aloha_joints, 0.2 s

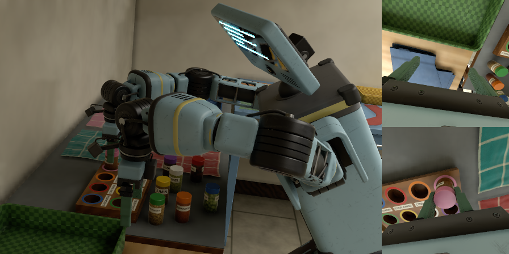R joints 126 11 -95 58 -85 89 -134, 641 -84 76, 0 0 -100, 1 -100 0, 41. L joints -3 124 38 103 116 -82 32, 486 379 181, 0 0 -100, 0 -100 0, 110. Torso joints 338. Base. Camera 329 1273 720, 5 -93 -35, -99 -9 11
[-0.060, 2.169, 0.656, 1.796, 2.030, -1.423, 0.553, 1.00, 2.192, 0.193, -1.655, 1.007, -1.476, 1.545, -2.340, 0.38, 0.338, 0.000, 0.000, 0.000]

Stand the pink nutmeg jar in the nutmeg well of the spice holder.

[-0.060, 2.169, 0.655, 1.796, 2.030, -1.423, 0.552, 1.00, 2.185, 0.193, -1.658, 1.007, -1.481, 1.537, -2.341, 0.33, 0.338, 0.000, 0.000, 0.000]
